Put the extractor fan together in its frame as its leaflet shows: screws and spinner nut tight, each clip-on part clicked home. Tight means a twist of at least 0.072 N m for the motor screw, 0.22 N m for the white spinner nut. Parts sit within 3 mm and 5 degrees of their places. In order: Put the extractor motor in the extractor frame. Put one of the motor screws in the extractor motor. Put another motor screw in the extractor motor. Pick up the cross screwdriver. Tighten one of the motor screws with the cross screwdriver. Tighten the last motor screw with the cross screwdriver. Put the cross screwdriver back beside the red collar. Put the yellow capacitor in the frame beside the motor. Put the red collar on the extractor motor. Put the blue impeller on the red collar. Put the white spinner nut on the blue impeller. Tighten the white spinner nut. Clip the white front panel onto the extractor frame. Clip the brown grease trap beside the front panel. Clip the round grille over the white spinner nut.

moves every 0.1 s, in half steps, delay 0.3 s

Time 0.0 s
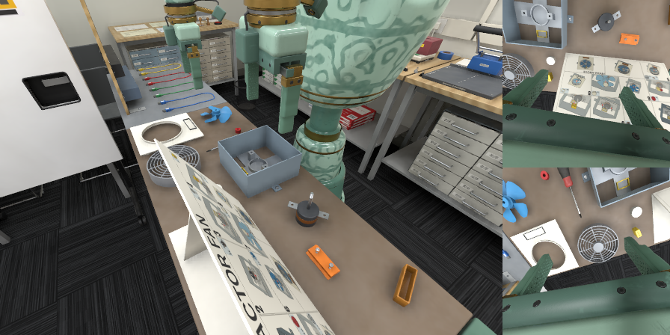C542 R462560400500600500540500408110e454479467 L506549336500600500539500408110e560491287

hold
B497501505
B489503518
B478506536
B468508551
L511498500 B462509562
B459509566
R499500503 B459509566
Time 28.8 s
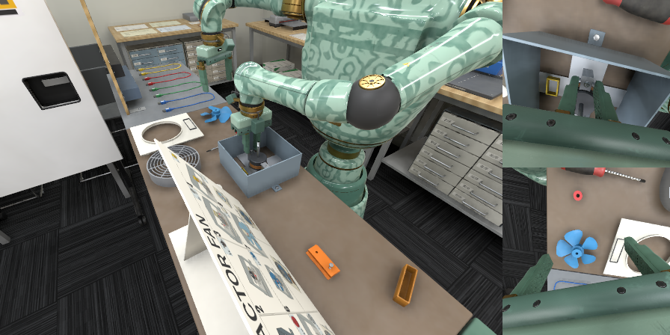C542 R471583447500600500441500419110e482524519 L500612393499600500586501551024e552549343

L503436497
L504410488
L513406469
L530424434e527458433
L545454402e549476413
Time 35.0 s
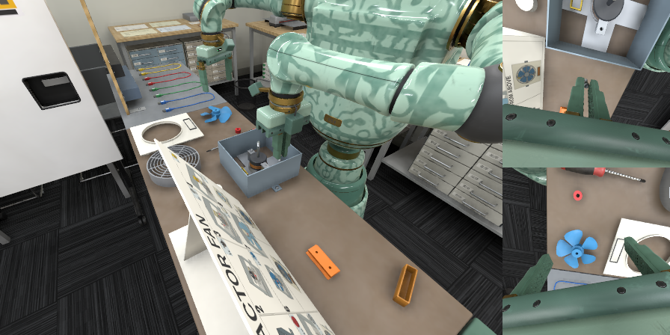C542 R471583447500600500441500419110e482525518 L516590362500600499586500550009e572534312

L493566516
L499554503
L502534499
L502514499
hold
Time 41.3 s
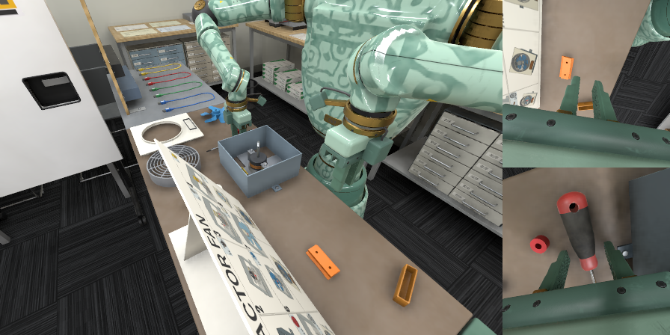C542 R489623420500600500549500413051e463537480 L542581325500600500587500550021e609527296

R501484502 L494494513500490500500
R501456502500504500500 L484482535500474500500
R502428499500520500500 L470470555500454500500
R502408499501544502500 L464462566500438500500
R502400495500562500500 L463462569502428499500
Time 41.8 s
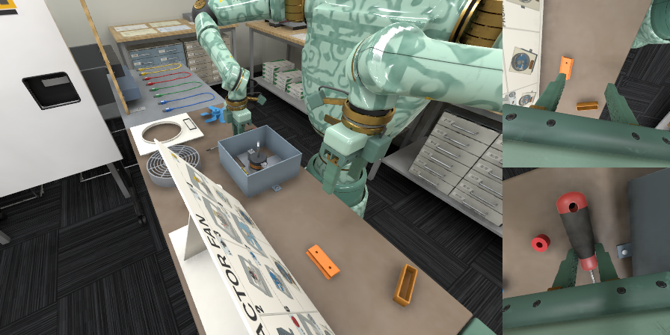C542 R489621420500600500548500412028e463536480 L542580327500600500584500555061e608527296

R504404490500570500500 L466464565504428499500
R508412482501572497500 L467468563509428496500
R510418472500574496500 L469470562519430494500
R514426464497570486500 L471472561530432494500e465544520
R520436458490562470500 L473472561535436497500e476558520
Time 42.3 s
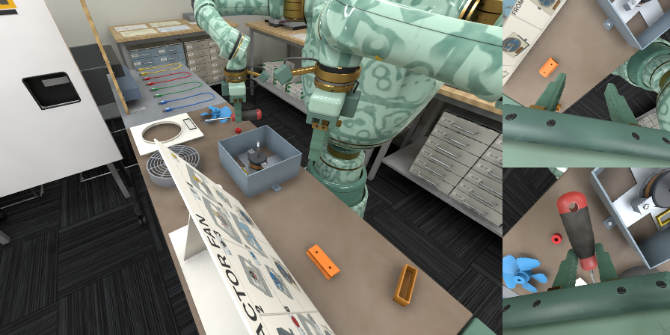C542 R490598418500600500504500400028e463528484 L533571343500600502540498592061e592527300

R524444452481556458500 L469470562538436502500
R524448447473550453500 L467470563540438508500
R526450440468544452500 L464468562539440512500
R526452431464538454500 L460466561541440516500
R523458435465526462500 L459462564539442521500
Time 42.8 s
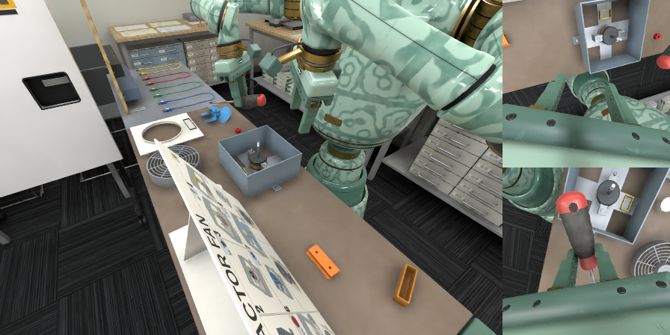C542 R494580408521597487449500414028e463526484 L525563359494596529482470594061e583538306

R520464447471514471500 L457460565536444525500e484580547
R512476465482504481500e499504498 L461462559529456523500
R504490483 L468470549521474520500
R502496495 L479480534512490514500
L491490516
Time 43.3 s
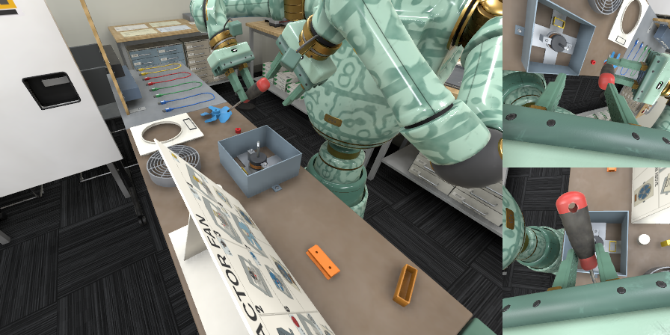C542 R500570393544578456429500429028e465531489 L515554375459578548449437559061e580557314

hold
hold
L503500501500500500500
hold
hold
L500500500
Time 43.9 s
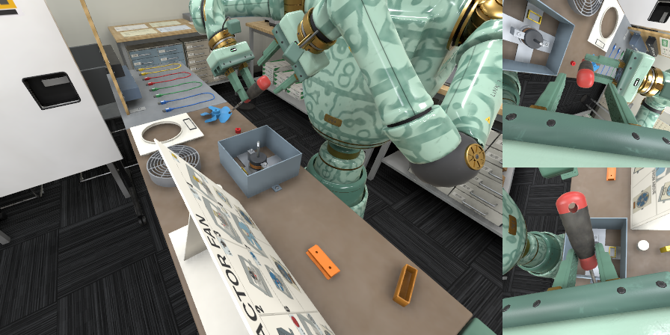C542 R500569391546577455430500429028e464530488 L511551381450571550450429550061e577563320

L499502503
L490518517
L480536532
L473548539
L470548538e491512516
L475538529
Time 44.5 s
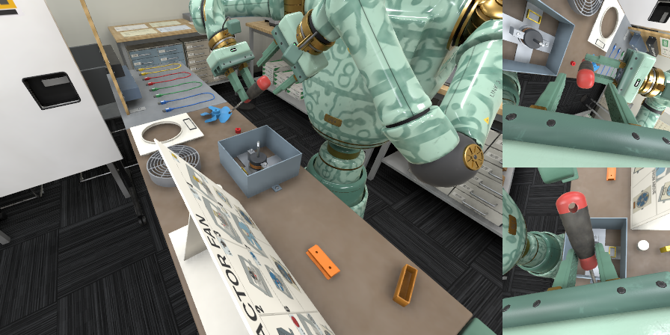C542 R500569391546577455430500429028e464530488 L510552382450571550450429550061e577564321

L481526518498500501500
L491514510
hold
hold
hold
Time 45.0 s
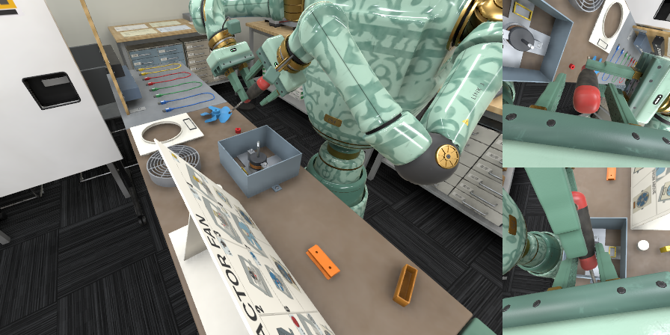C542 R500569391546577455430500429028e464530488 L503563390450571550450430550061e575567326

L502498499500500500460
L500498500500500500460
L500500500500500500460
L500500500500500500490
L502500499500500500490
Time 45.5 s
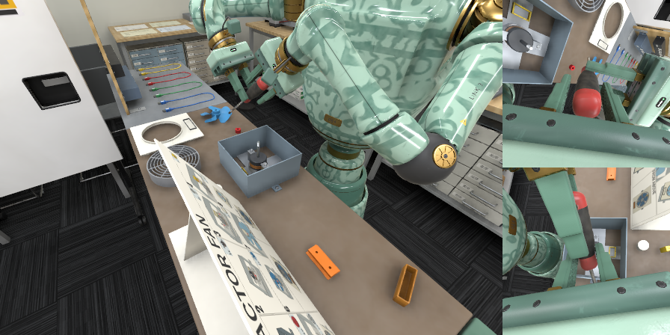C542 R500569391546577455430500429028e464530488 L503563391450571549450430550032e575568326

L502500499500500500490
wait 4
R501498502500500500522
hold
hold
L501498502
R496490506
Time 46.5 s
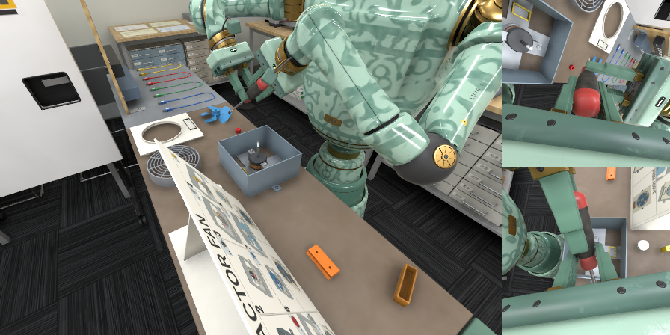C542 R500569391546577455430500429030e464530488 L503563390450571550450429550030e575568326

R486474514
R473458528 L502490499501490487500e487472490
R463448543 L507480495501470465500e463428478
R455452561 L506470493500450446500e443396482
R451472576 L503468497497438439500e432380497
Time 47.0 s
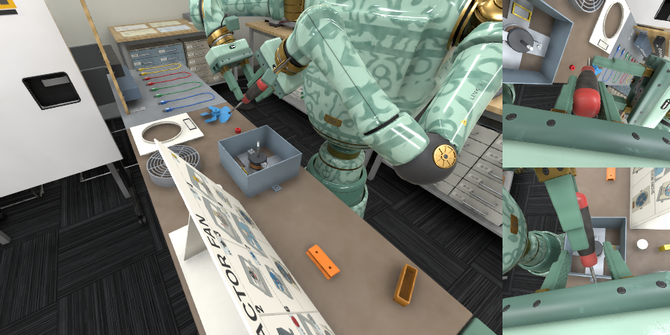C542 R499566393546577455430500429050e465529490 L503564390450571550450430550030e575568326

R453488581 L497470503495432439500e432386519
R457496575499500498500 L492476507490428444500e435394537
R465498564 L492482507486424449500e445406546
R473500550 L492490507484420455500e454408551
R483500533 L490506508483418462500e461428554
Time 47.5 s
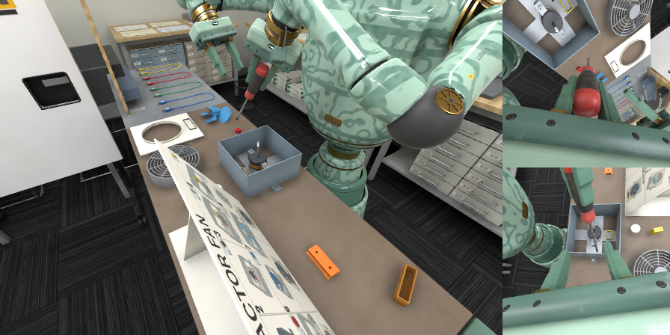C542 R487557409545577455429500429050e472525505 L503558390469590530409463518030e561543325

R493500516 L488524509481416469500e467452556
L492542507487418479500e478484541
R500500500 L497554503494422491500e490518519
L501554502499440498500e501538502
L503544501500470500500
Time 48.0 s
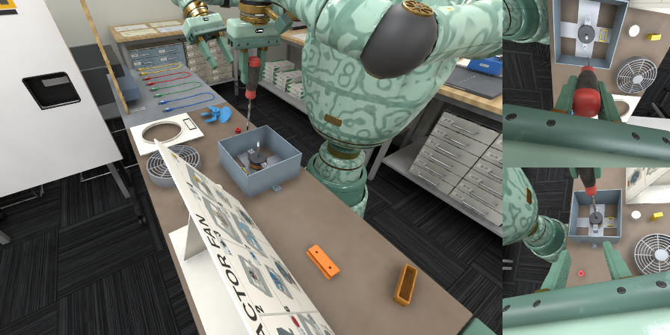C542 R481557420546576454429500429050e478524514 L501558393496600504412498452030e549523339

L502526499
L502512499
hold
hold
hold
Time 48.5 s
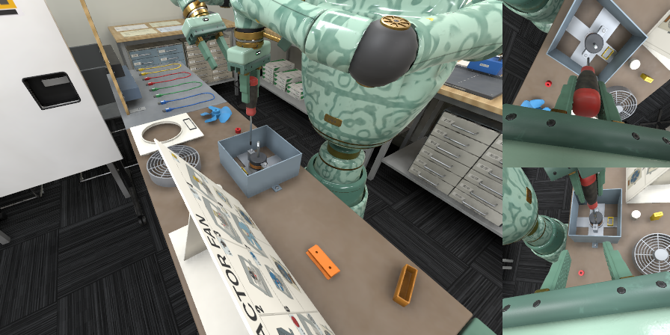C542 R481558420546576455429500429050e478524514 L500570393500600500440500420030e548529341

L501500504
L501500508
L503502512
L503502512
L503506507
L501508504
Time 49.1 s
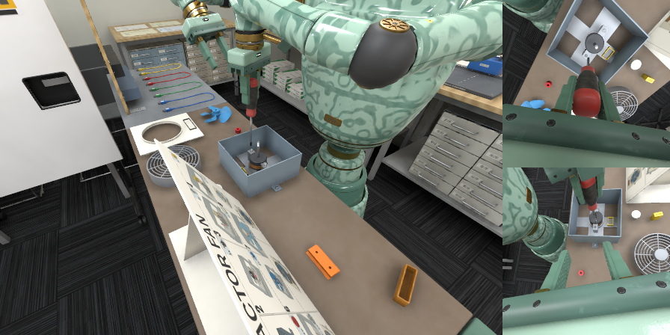C542 R481558420546576455429500429050e478523514 L500570394500600500440500420030e548529341

L502510499
L502510499
L500510500
L501510502
L501512502
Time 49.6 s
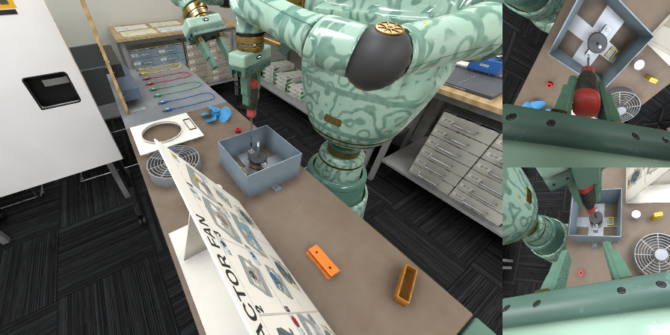C542 R481558420546576455429500429050e478523514 L500572395500600500440500420030e548531342

L503512501
L502510499
L502498499
hold
L500498500
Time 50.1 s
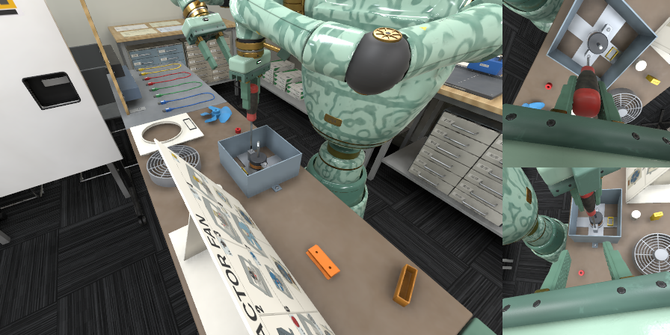C542 R481557420546576454429500429050e478523514 L500575395500600500440500420029e548532342

hold
hold
hold
L500502500
L502504499500506500500
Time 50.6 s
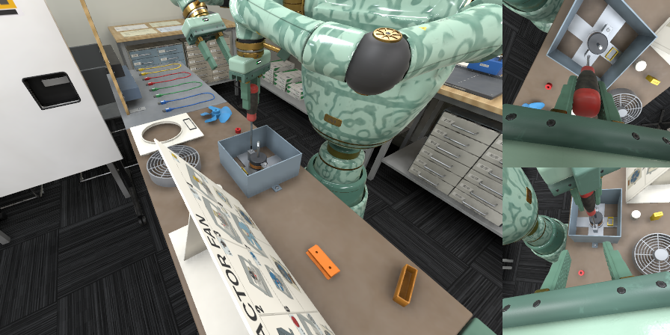C542 R481558420546576455429500429050e478524514 L500575395500600500440500420029e548532342

L504504500500540500500
L504502500502576499500
L506502498502604499500
L507502497502616499500
L507502495500622500500
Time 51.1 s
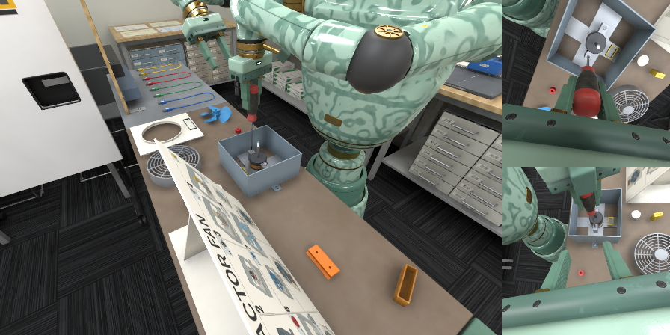C542 R481557420546576454429500429050e478523514 L501575395500600499426500433029e548531342

L504500494498622501500
L503500492498622501500
L501500491498622501500e502476495
L499500492498622501500e503476497
L497500493496624501500e501474502
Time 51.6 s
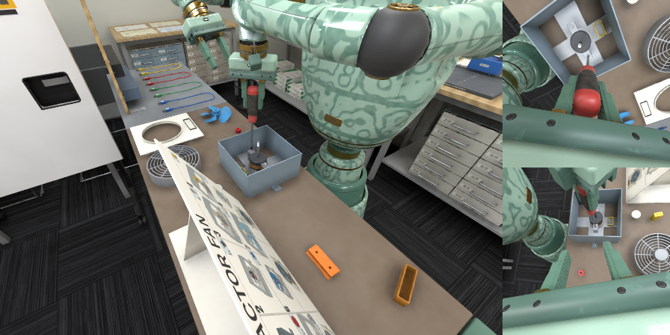C542 R481558420546576454429500429050e478523514 L502576394500600501405500532029e549524339

L495500493497624503500e501474502
L493500494497624503500e501478502
L491498495499622503500
L491498495499622503500
L490498497498622505500
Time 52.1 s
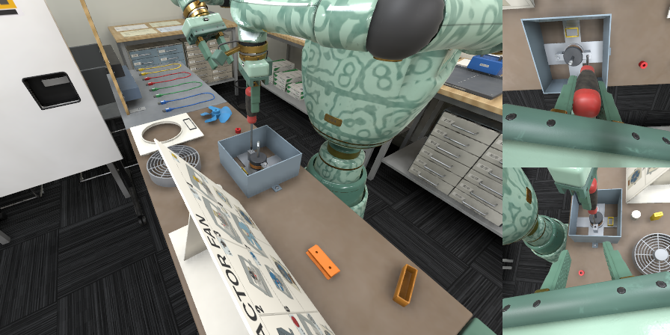C542 R481558420546576455429500429050e478523514 L502576393501600501487499599029e549518338

L491498499498624505500
L490498502498624505500
L490498502500622504500
L491498504500624504500
L491498506500624506500
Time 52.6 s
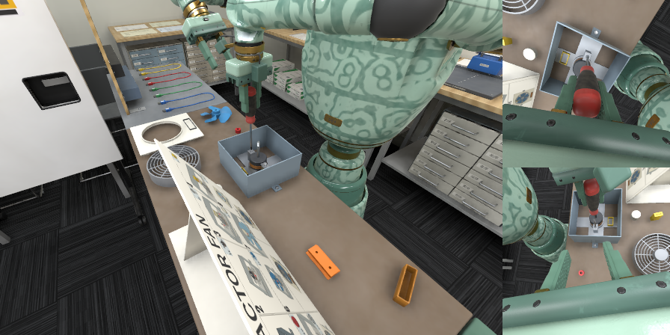C542 R481557420546576454429500429050e478524514 L500576392502600501583498556029e549512340

L494498507500622506500
L495498509500624506500
L496498510500624504500e501498502
L497498510501622504500e499498503
L499498509501612504500
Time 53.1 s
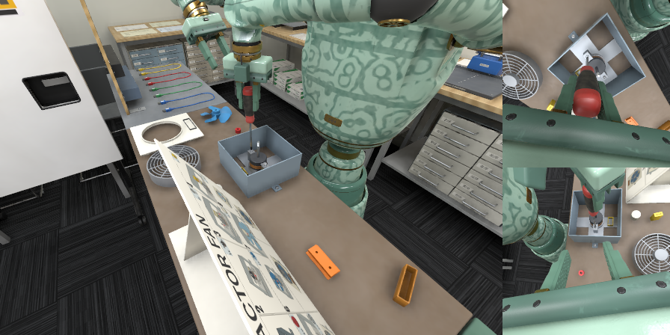C542 R481557420546576455429500429050e478524514 L499576393502600500587498450029e549508343

L501498508503598503500
L500498506503560503500
hold
hold
hold
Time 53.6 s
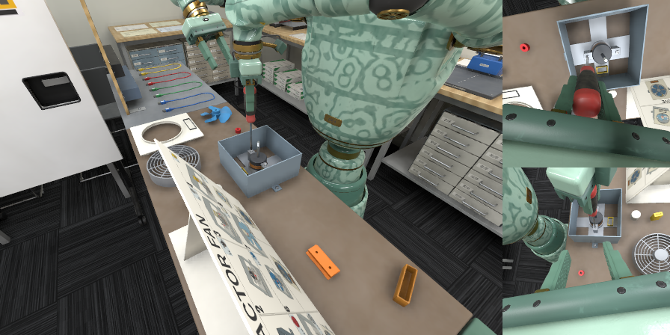C542 R481557420546576455429500429050e478524514 L500576394502600499507499400029e548506345

L500490504
L499484503503496503500
L502486499503474503500
L506496493501444502500
L506500493500414500500
L502500495502394499500
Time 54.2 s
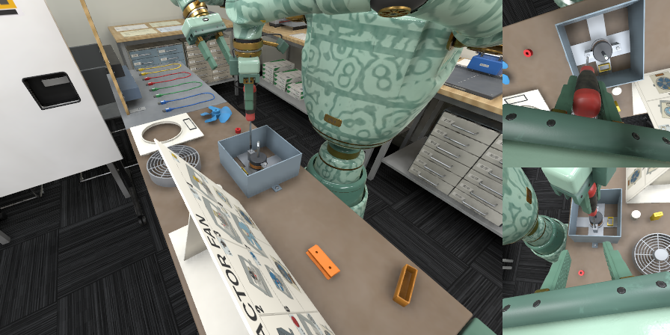C542 R481558420546576454429500429050e478524514 L499575395500600500504500400029e549505344

L502498495502382499500
L503498497502380499500e501514491
L506498498500380500500
L506500498501382502500
L506500498501382502500
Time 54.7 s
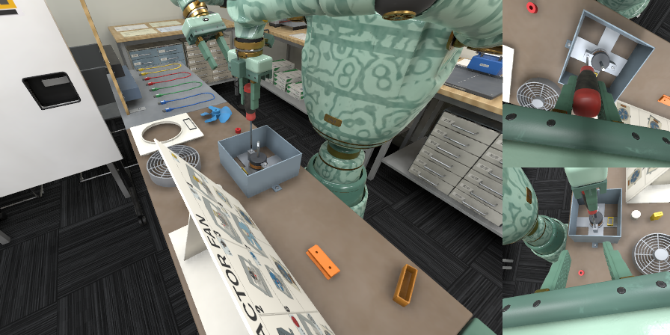C542 R481558420546576454429500429050e478524514 L500574393500600500573500432029e549506342

L504498500502380499500
L505498502502380499500e500518494
L505498502502380499500
L505500502500382500500
L505500502500382500500
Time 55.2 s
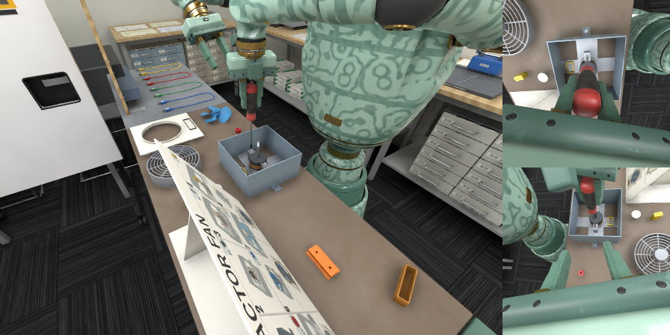C542 R481558420546576455429500429050e478523514 L501574393500600500595500532029e550509340

L504498505500380500500
L502498506502380499500e499528496
L502500506500380500500
L502500506500380500500
L500498506500382500500
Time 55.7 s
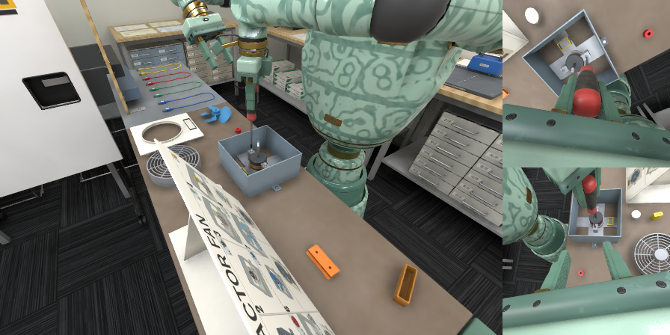C542 R481558420546576454429500429050e478523514 L502574393500600500516500599029e549513339

L500500504500382500500
L497500503500380500500
L497500503500384500500
L499498503501402502500
L499498503501426502500e499524503
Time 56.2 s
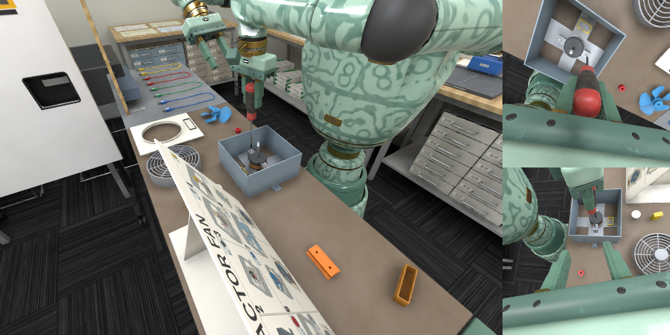C542 R481557420546576454429500429050e478523514 L502574394500600500420500560029e549520339

L500498500502458499500
hold
L501500502500498500500
hold
hold
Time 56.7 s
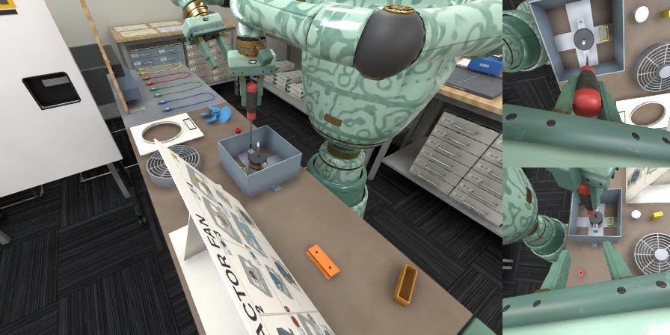C542 R481557420546576454429500429050e478523514 L501574395500600500401500488029e548525340

L503500497500500500500
L503502497
L503508497
L502512499500504500500
L503510501500526500500
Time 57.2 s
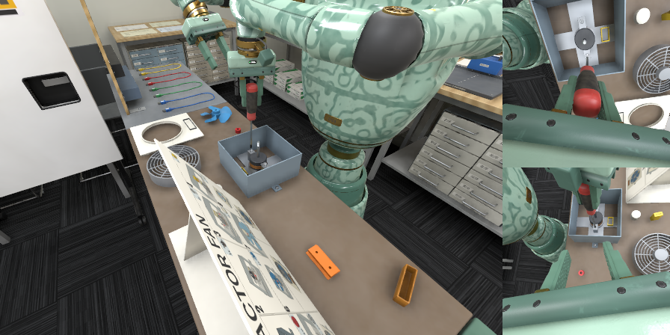C542 R481558420546576454429500429050e478523514 L501574395500600500401500487029e548525340

L504504500500554500500
L504502500500586500500
L506502498500608500500
L505502496500620500500
L505502496498622501500
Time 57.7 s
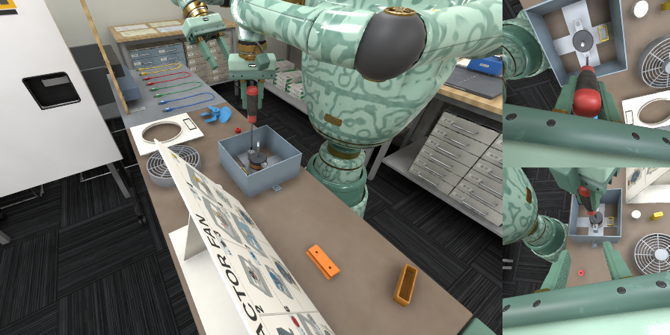C542 R481557420546576454429500429050e478523514 L501576394500600500400500506029e548525340

L502502495498622501500
L500502496498622501500
L500502494498624501500e503484497
L500502496498622501500
L498502494498622501500
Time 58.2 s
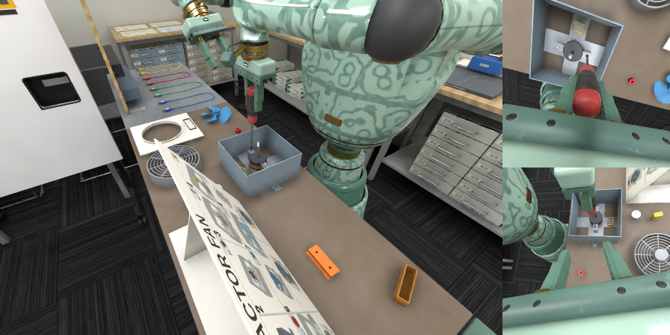C542 R481558420546576455429500429050e478523514 L502576394500600500454499589029e549518338

L497502497498620501500
L497502497498620501500
L495502498498622501500
L496502500500622500500
L496502500500620500500
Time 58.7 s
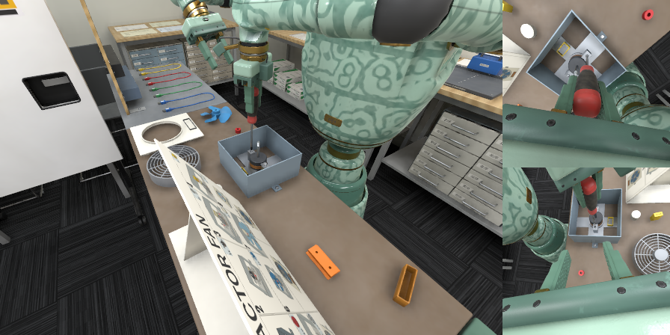C542 R481557420546576454429500429050e478524514 L502576392500600500558500581029e550513338

L496502501498622501500
L497502503498622501500
L497502503497620499500e497498508
L498502505499622498500
L498502505499622498500
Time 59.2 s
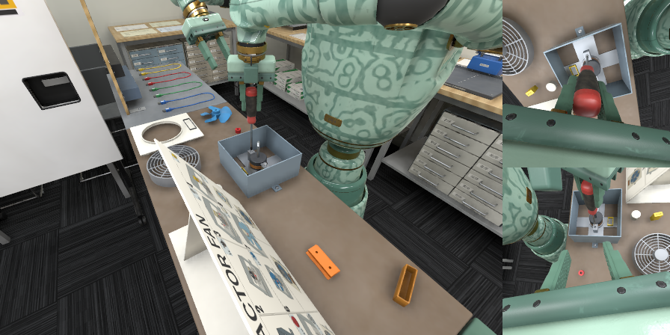C542 R481558420546576455429500429050e478524514 L501576392499600500599501484029e550508340

L500502506498618501500
L502502506498600501500
L501502504499574498500
L501502502499542498500
hold
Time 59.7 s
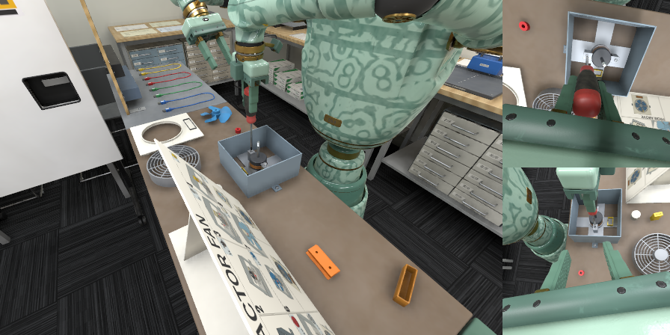C542 R481557420546576455429500429050e478524514 L500576393499600500532500405029e549506342

hold
hold
L502494499
L502486499500494500500
L500486500500472500500
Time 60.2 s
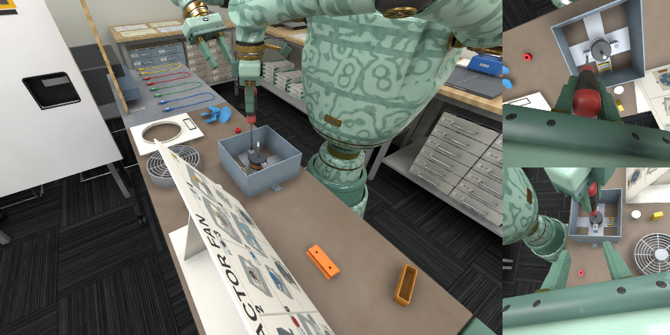C542 R481557420546576454429500429050e478524514 L500576394499600500497500400029e549505343

L499494498500446500500
L499498496502416499500
L501498493502392499500
L504498494502382499500
L506500493500382500500e504512488
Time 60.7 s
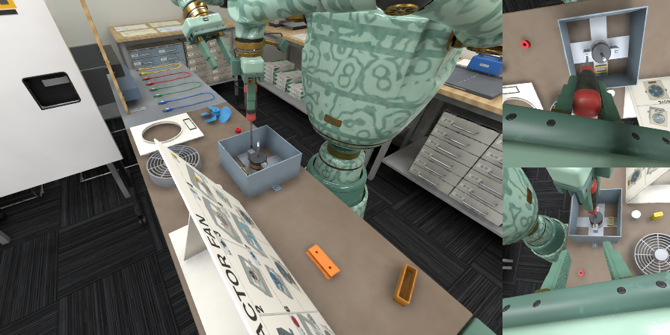C542 R481557420546576454429500429050e478524514 L500575393500600500523500403029e550504343

L507500495501382502500e503516486
L507498497503380501500
L508500499502380499500
L506498500502380499500
L508498503500380500500
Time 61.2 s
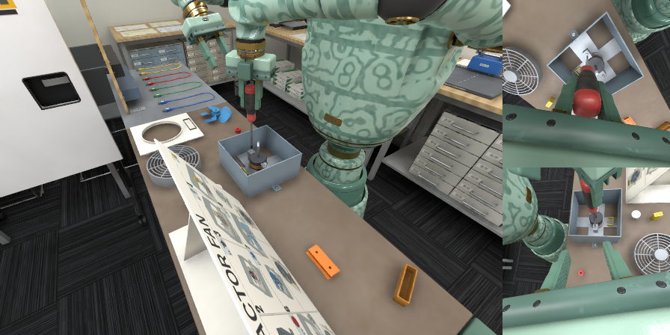C542 R481558420546576455429500429050e478523514 L501575392500600500596500473029e550507340

L508498503500380500500
L507500506500382500500
L505500507502380499500e500522494
L505500507502380499500e497526497
L502498506500380500500e497524499
